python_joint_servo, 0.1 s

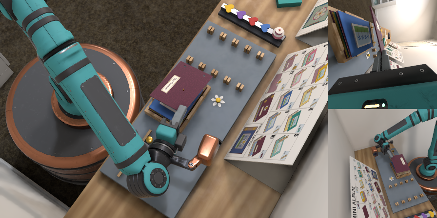R joints 44 2 118 62 109 -43, 515 -184 153, 23 95 -23, -3 24 97, 2. Base. Camera 584 -568 1140, -11 36 -93, 98 17 -5
arm.servo_j([0.775, 0.026, 2.051, 1.082, 1.900, -0.742])
arm.gripper.move(0.002)
base.move(0.000, 0.000, 0.000)

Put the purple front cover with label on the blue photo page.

arm.servo_j([0.791, 0.037, 2.059, 1.063, 1.924, -0.653])
arm.gripper.move(0.000)
